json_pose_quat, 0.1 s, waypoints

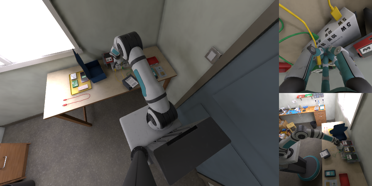R 793 1 940, 43 -20 -88, 86 -20 47, 12, tips 0 -14 146, 14 -5 147, 8 11 147, -8 12 147, -13 -4 146. Base. Camera 0 159 1692, 41 -21 -89, -44 -90 0
{"arm": {"position": [0.793, 0.001, 0.940], "rotation": [0.218, 0.768, 0.592, 0.115], "gripper": 0.012, "thumb": [0.000, -0.014, 0.146], "index": [0.014, -0.005, 0.147], "middle": [0.008, 0.011, 0.147], "ring": [-0.008, 0.012, 0.147], "little": [-0.013, -0.004, 0.146]}, "base": [0.000, 0.000, 0.000]}

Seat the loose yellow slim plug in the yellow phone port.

{"arm": {"position": [0.794, 0.001, 0.940], "rotation": [0.209, 0.770, 0.593, 0.110], "gripper": 0.014, "index": [0.014, -0.005, 0.146], "middle": [0.010, 0.014, 0.148], "ring": [-0.007, 0.011, 0.147], "little": [-0.014, -0.004, 0.147]}}
